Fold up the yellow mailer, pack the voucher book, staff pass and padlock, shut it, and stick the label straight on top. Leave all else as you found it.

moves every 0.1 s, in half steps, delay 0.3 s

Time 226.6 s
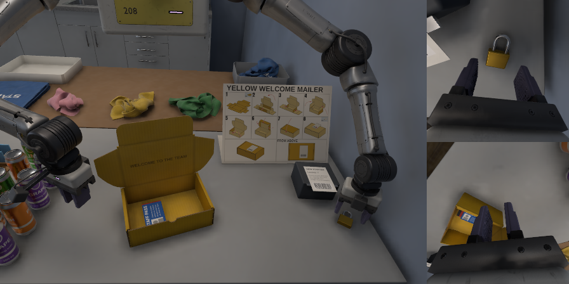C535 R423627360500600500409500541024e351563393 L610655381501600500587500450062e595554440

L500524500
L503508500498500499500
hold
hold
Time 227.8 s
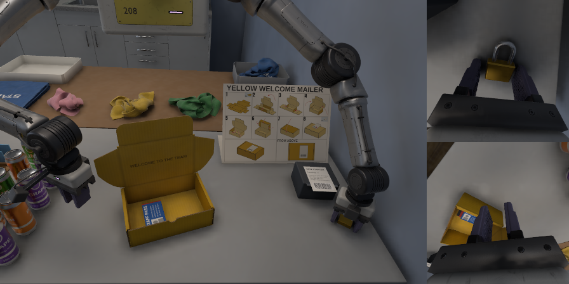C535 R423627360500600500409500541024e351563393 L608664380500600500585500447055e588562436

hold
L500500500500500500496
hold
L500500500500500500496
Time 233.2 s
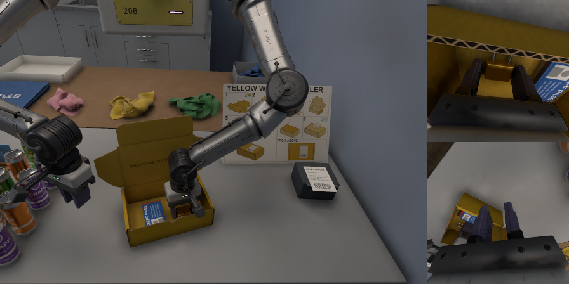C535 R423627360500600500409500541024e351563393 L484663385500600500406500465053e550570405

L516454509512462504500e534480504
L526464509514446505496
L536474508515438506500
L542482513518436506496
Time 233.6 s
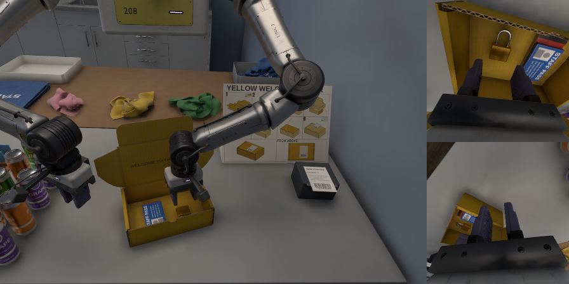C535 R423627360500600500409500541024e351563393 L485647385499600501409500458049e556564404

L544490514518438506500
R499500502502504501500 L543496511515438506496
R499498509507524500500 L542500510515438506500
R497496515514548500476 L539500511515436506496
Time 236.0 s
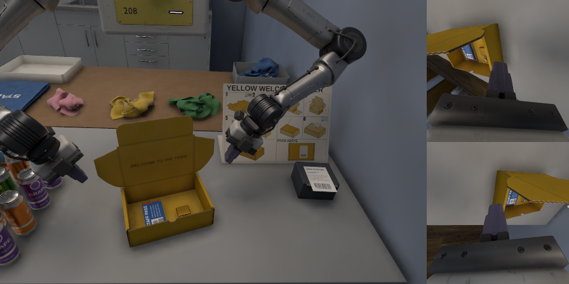C535 R421622376542588522571452551000e337571416 L516625408452587488587549508000e600554459

L500498497502498501500
hold
hold
hold
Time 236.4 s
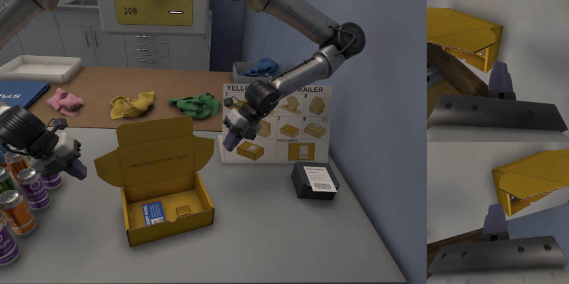C535 R421622378547587518581450530000e335571419 L515621412453587483582550530000e601553463

hold
R498500499
R497498500
hold
hold
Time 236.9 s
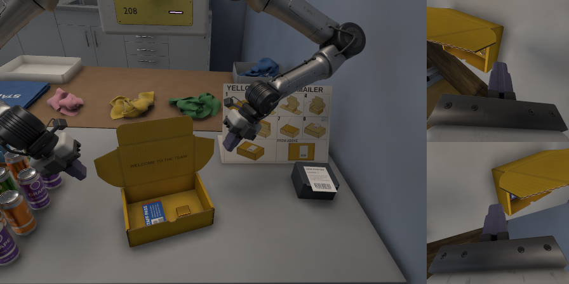C535 R421622377547587518581450530000e335571418 L515621412453587483581550530000e601553463

hold
R502500528 L479500522
R505500555 L458500539500498500500
R512502555 L451502534
R521502530 L464500509
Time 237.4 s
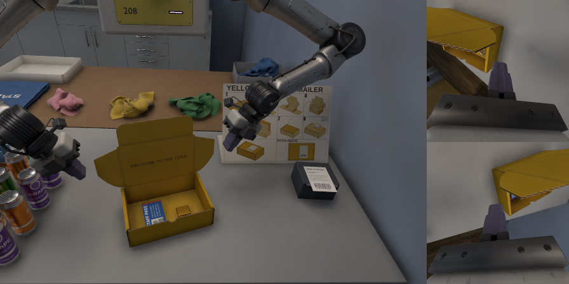C535 R421621377547587518581450530000e335571418 L515621412453587483581550530000e601553463

R523498499 L487498488
R515498486 L500498480
R514500480 L503500475
R517500476 L502500470
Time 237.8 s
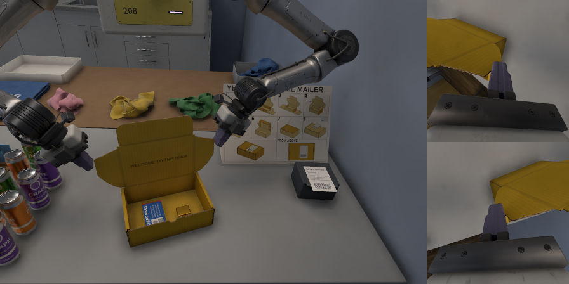C535 R423622386547587518581450530000e334571422 L507621417453587483581550531000e598559463

R525498471 L501500464
R533498472 L496500458
R542498476 L487498453
R548500481 L478498452
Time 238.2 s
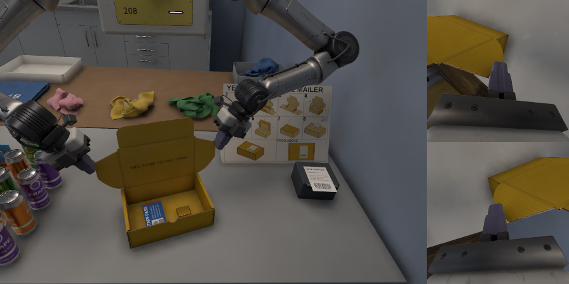C535 R426622381546587518582451530000e338573418 L508621412454587483581549531000e597559460

R552500486 L470500456
R552500493 L465500460e474524457
R550500502 L460500469
R540500506 L465500480
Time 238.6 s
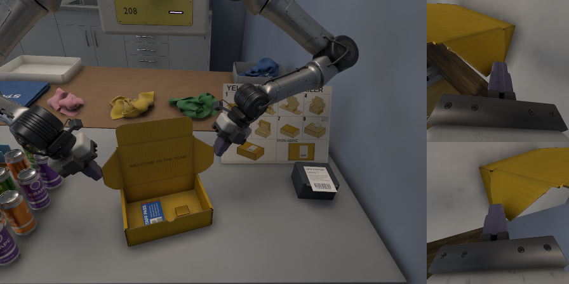C535 R432621377546587518581450530000e343576414 L506621404453587483581550531000e595562455

R499498502 L498500503
R456498496 L534498524
R433496501 L550496543
R435496515 L540496553
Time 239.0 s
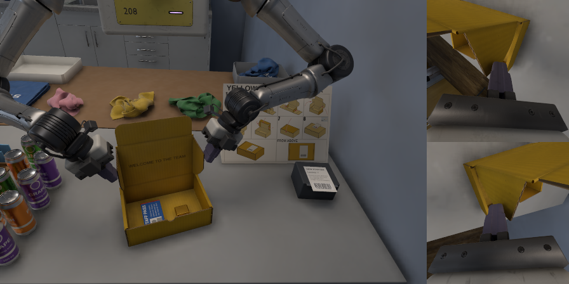C535 R442621377547587518581450531000e350580411 L499621398453587483581550531000e590567448

R453496531 L516496553
R473496537 L493496547
R490498527 L487496528
R497498510
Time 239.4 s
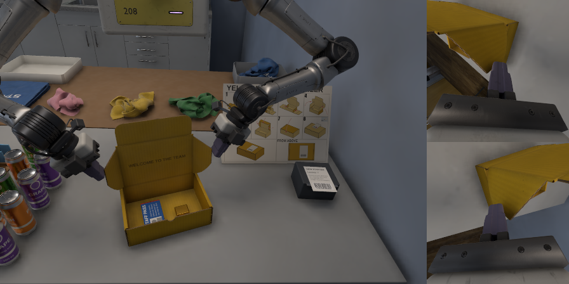C535 R430621378547587518581450530000e340575416 L507620407453587483581550531000e597560458

hold
hold
R517500514500498500500 L471500499
R536500526 L444500496
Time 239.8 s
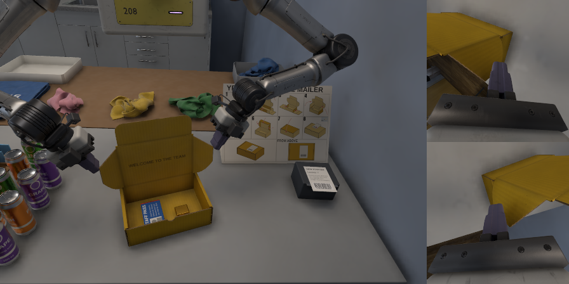C535 R428620383547587518581450530000e338574419 L506620412453587483581550531000e597561459

R543502523500496500500 L439502489
R539502511500496500500 L457502481500502500500
R536502508500494500500 L470502481500506500500
R530504509500492500500 L473502486500510500500e482512470
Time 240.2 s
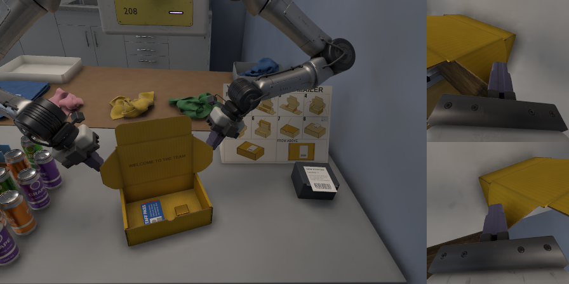C535 R432620386547587518581450531000e341577418 L499620411453587483581550531000e591568455

R523506499 L484506484e489504475
R516510482500496500500 L499508474
R519512467 L508512464
R521516461 L511516457
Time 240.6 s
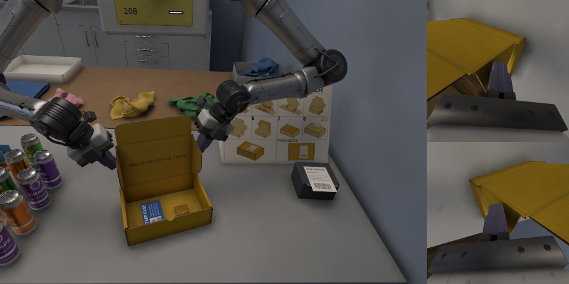C535 R438620387546587520580450534000e345579416 L493620408453587485582550528000e588571451

R523520457 L514522453
R523526455 L513526450
R524534453 L513532450
R524538456 L513538450
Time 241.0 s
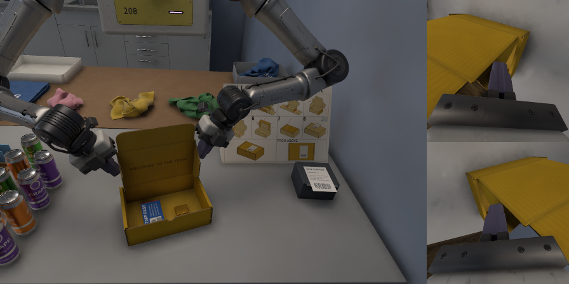C535 R441622381545587521579451536000e350580413 L495622402453587486583549527000e588569447

R522542462 L511542457
R519542470 L508542464
R515540476 L507540473
R512534484 L504534481
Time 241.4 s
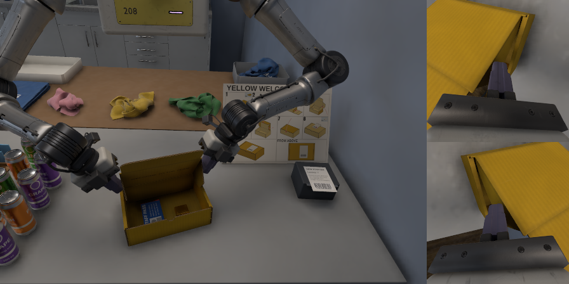C535 R445628372545587521579450536000e357582408 L498628392453587486583549527000e586570444

R509522491 L501520488
R502508497 L501508496
R486500495 L515498506
R470496491 L530496514
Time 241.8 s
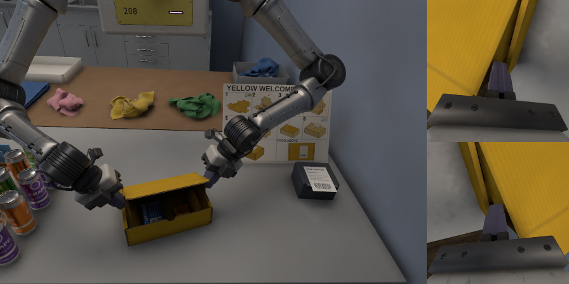C535 R447636366545587521579450536000e363585406 L501636386453587486583549527000e583572442

R473496493 L526496511e521482512
Le510488503
hold
hold
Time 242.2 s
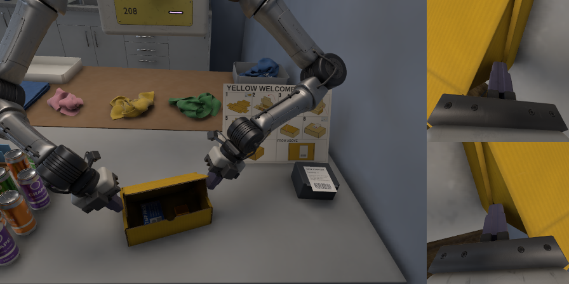C535 R445636365545587520579450536000e361584407 L503636387452587485582550527000e585571444

R483470490485476494500 L504502498496500509510
R468436482469450488500 L506502495493498520500
R465416487461434489500 L509502491493498524500
R476420503460428494540 L508500489491498526522
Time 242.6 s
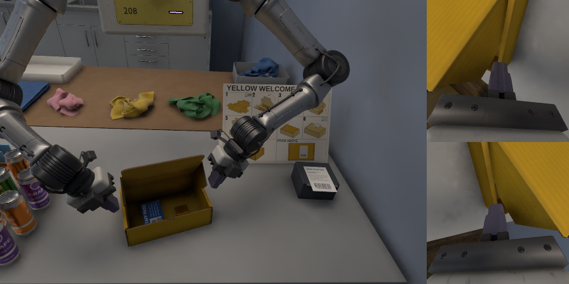C535 R443636365545587520578450537000e359582407 L505636388452586485582550527000e587569444

R487428515459424495540 L508500489490498525500
R492434519461422496540 L507502490491498523500
R496440522463422500540 L503500490491498523500
R505444523465424504540 L503500485493498524500
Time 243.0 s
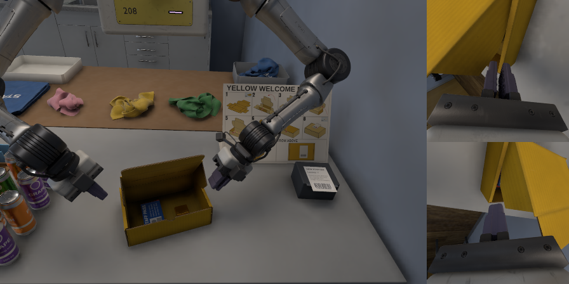C535 R437620363542589517547462580000e351573403 L506636386438576480572565524017e589568448

R520450531465424507540 L504500483493496524500
R531458539466426513540 L500502486491498523500
R548474547458448521540 L496502485490498525500
R564492551449474527540 L494502484490498525500
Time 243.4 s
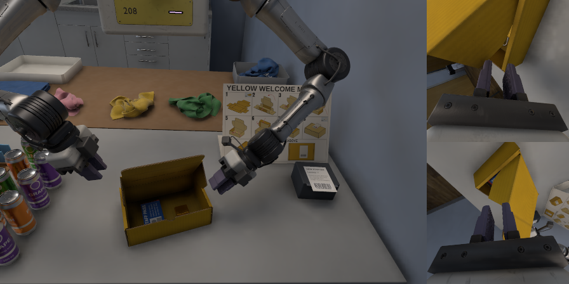C535 R437609367534593514503484599022e349568399 L507636384428565475561576521022e589569450

R586504554448494524532 L493504485492498521500
R605508553457502519500 L489508487493498517500
R618508548476504510500 L479512488
R625508542 L469518488499500504500
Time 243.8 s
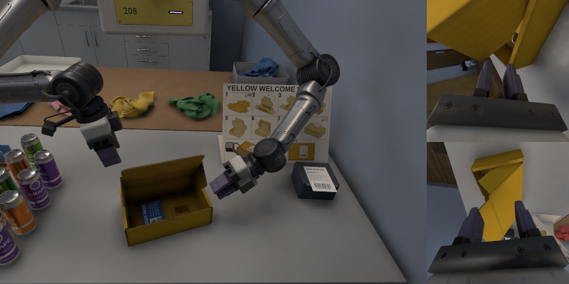C535 R448603378515598491465514593062e363570390 L506636380418548469545588517022e583578456

R623510534 L475522490
R614514523 L487520493
R579522500 L500512500
R539528476
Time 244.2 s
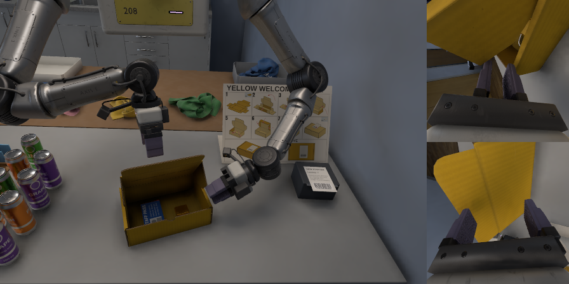C535 R472605387509597476465526590081e392578388 L502639377415542468539591515022e577583455

R511534464
R509536467
R509540474 L499504502
R506546482 L499504502
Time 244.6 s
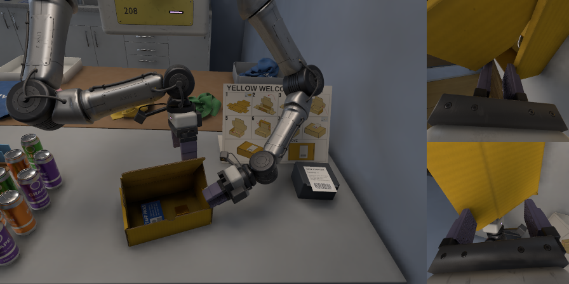C535 R486609387509597476465526590081e402579388 L501641377415542468539591515021e576584455

R501550491
R498548499502500501497
R495546507
R493542513502500501496
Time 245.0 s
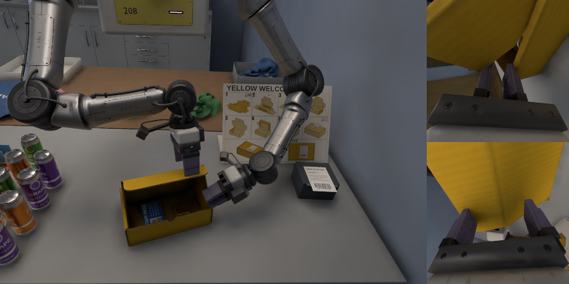C535 R488616381509596475465526590081e402579389 L501641377415542468539591515021e576584455

R491534516508500503500
R491528516514500505500 L502500501500500500504
R495524511510500503500 L517490507e518486506
R495518507508500503496 L530486514e528480513
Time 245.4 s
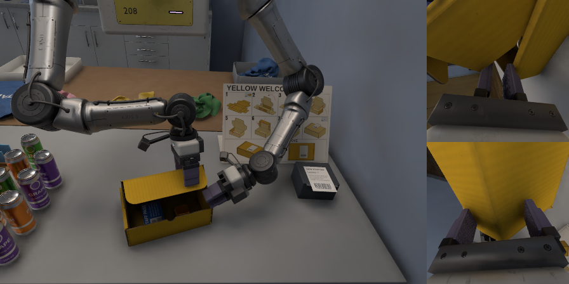C535 R487625382509597476465526590080e401582392 L501641377415542468539591515020e576584455

R496516502505500503500e500498497 L529510518
R497516498503500502490 L509542519500500500500
R494512501506500502490 L492552511
R496512499511502505493 L490540503
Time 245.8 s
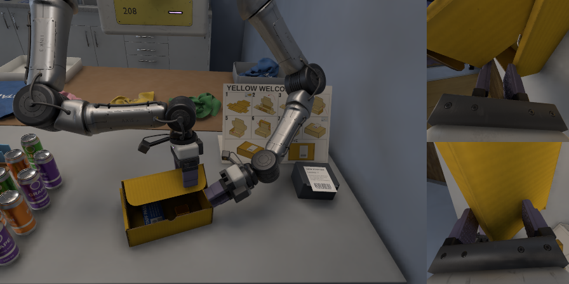C535 R487627384507598483464518592074e402583392 L505640378415542468540591515024e579582457

R500526497529502511497 L497518498
R502540494546500518500 L501506498
R500544497550500519500 L500504503
R499538502544500517500
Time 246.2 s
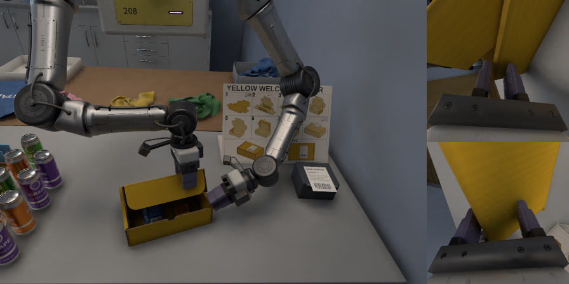C535 R487629384505599488464513592060e403582392 L504648380415542468539591515024e574586458

R499534502538500515500
R500532500532500513500
R500526497526500509500
R500522497520500507500
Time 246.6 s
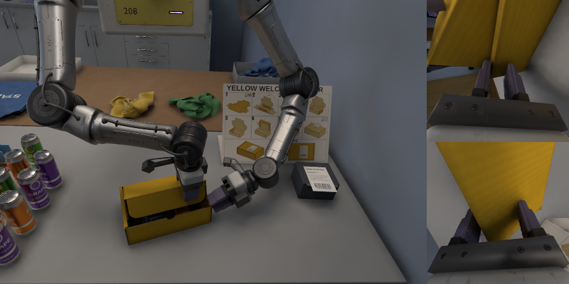C535 R487636382493598518465480591062e411582392 L505649380415542468539591515025e574587458

hold
hold
R498502503
hold
